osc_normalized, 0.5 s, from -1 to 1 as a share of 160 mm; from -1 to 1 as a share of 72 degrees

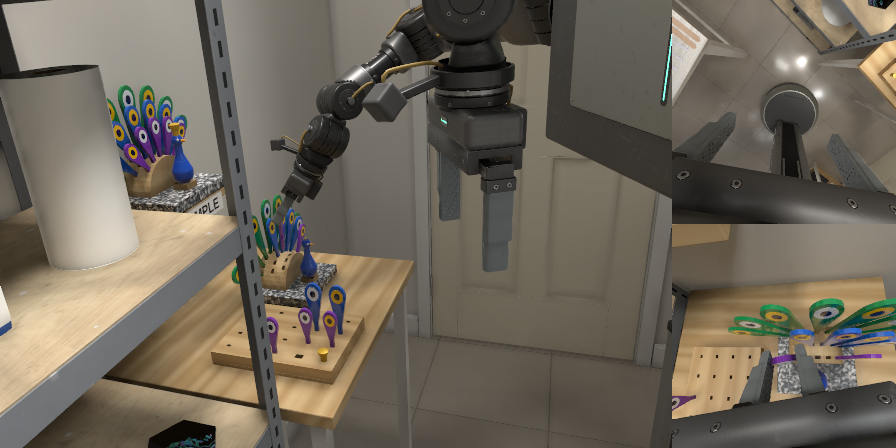R 533 -574 206, 55 -15 -82, -28 -96 -1, 27. L 361 139 440, 0 0 -100, 0 -100 0, 110. Base. Camera 540 623 663, -10 -92 -38, -99 14 -8

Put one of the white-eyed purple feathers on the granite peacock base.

[-0.071, -0.254, -0.162, 0.001, 0.003, -0.129, 1.00, 0.000, 0.000, 0.000, 0.000, 0.000, 0.000, -1.00, 0.000, 0.000, 0.000]
